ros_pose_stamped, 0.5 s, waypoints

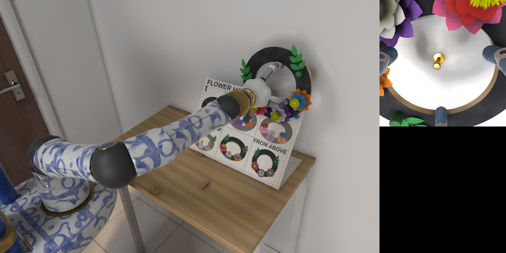R 643 -385 344, 99 -3 -12, 11 76 65, 112, tips 0 -68 145, 56 29 147, -55 29 146. Base. Camera -163 -756 777, 61 57 -56, 64 -77 -8
pose: {position: {x: 0.6425, y: -0.3850, z: 0.3440}, orientation: {x: 0.272, y: 0.699, z: 0.219, w: 0.624}}
gripper: {position: 0.1124}
thumb: {thumb_x: 0.0000, thumb_y: -0.0676, thumb_z: 0.1451}
index: {index_x: 0.0560, index_y: 0.0291, index_z: 0.1473}
middle: {middle_x: -0.0548, middle_y: 0.0287, middle_z: 0.1456}
base: {forward: 0.0000, left: 0.0000, turn_left: 0.000}

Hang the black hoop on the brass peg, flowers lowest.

pose: {position: {x: 0.6653, y: -0.4123, z: 0.3698}, orientation: {x: 0.233, y: 0.653, z: 0.240, w: 0.680}}
gripper: {position: 0.1421}
thumb: {thumb_x: 0.0000, thumb_y: -0.0910, thumb_z: 0.1377}
index: {index_x: 0.0735, index_y: 0.0439, index_z: 0.1413}
middle: {middle_x: -0.0724, middle_y: 0.0437, middle_z: 0.1401}
base: {forward: -0.0002, left: 0.0000, turn_left: 0.000}
